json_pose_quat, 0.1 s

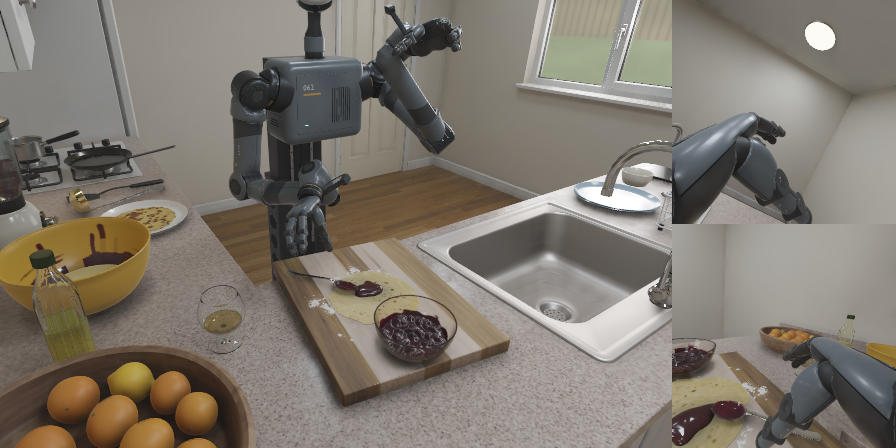R 538 -282 116, 63 -9 -77, 34 -86 37, 96, tips 17 -13 122, 29 106 124, 6 107 125, -13 40 67. L 563 -29 549, 55 -81 -21, -81 -47 -36, 96, tips 17 13 122, 29 -106 124, 6 -107 125, -18 -107 121. Camera 1288 -695 602, -76 48 -45, 53 85 1
{"right": {"position": [0.538, -0.282, 0.116], "rotation": [0.127, 0.914, 0.228, 0.312], "gripper": 0.096, "thumb": [0.017, -0.013, 0.122], "index": [0.029, 0.106, 0.124], "middle": [0.006, 0.107, 0.125], "ring": [-0.013, 0.040, 0.067]}, "left": {"position": [0.563, -0.029, 0.549], "rotation": [0.185, 0.610, -0.483, 0.601], "gripper": 0.096, "thumb": [0.017, 0.013, 0.122], "index": [0.029, -0.106, 0.124], "middle": [0.006, -0.107, 0.125], "ring": [-0.018, -0.107, 0.121]}}

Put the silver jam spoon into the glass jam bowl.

{"right": {"position": [0.541, -0.282, 0.114], "rotation": [0.113, 0.927, 0.231, 0.274], "gripper": 0.084, "thumb": [0.017, -0.003, 0.124], "index": [0.028, 0.096, 0.125], "middle": [0.006, 0.096, 0.125]}}
